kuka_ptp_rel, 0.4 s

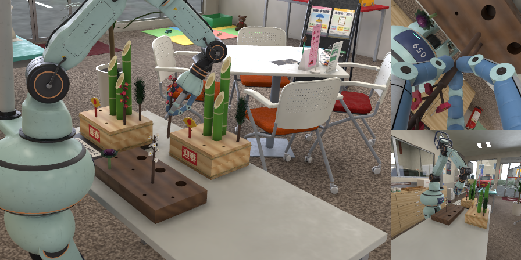R joints 19 32 99 8 77 53, 375 -99 276, -45 28 -85, 15 -91 -38, 6, tips 0 -12 146, 8 5 145, -10 6 146. Torso joints 317. Base. Camera -543 -1326 862, 59 71 -39, 78 -63 4

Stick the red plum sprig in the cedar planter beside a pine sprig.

PTP_REL {A1 10.25, A2 0.50, A3 -9.76, A4 8.97, A5 5.70, A6 15.71}
GRIP(0.0)
SET_thumb({thumb_x 0.0, thumb_y -2.6, thumb_z 1.1})
SET_index({index_x 3.2, index_y 1.9, index_z 2.3})
SET_middle({middle_x -3.0, middle_y 1.0, middle_z 2.0})
